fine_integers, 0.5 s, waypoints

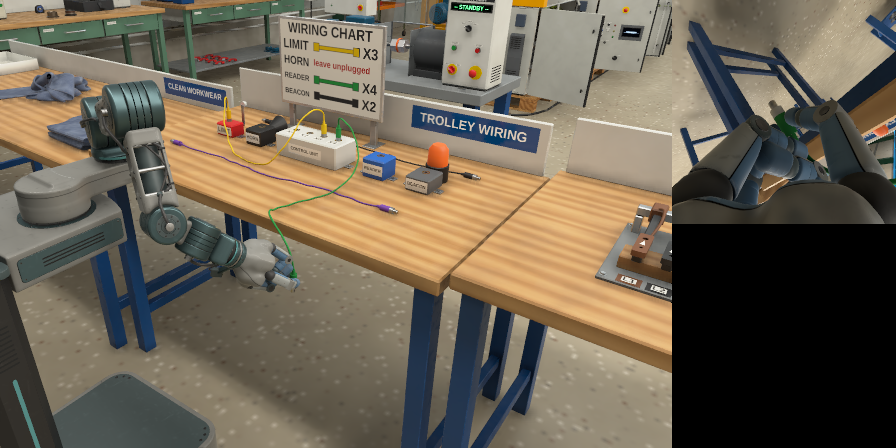R 326 -424 784, 72 -27 -64, 60 -23 77, 0, tips 0 22 127, 14 0 157, 0 -18 95, -15 0 157. Base. Camera -477 -1098 1468, 73 50 -46, 57 -82 0
32641,-42421,78436,19362,13296,6272,0,0,2239,12744,1447,0,15679,0,-1789,9524,-1452,0,15708,0,0,0

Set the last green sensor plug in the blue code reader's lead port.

33900,-43566,91919,19273,13549,6321,0,0,2892,12052,-544,0,14484,0,-2345,9714,542,0,14513,0,0,0
